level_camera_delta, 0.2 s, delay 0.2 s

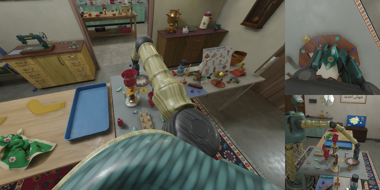R -81 762 982, 0 100 0, 64 0 77, 40. Base. Head -48 49. Camera 817, 0 76 65, 100 0 0

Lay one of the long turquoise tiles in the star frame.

R502508504501498500490 B500500500
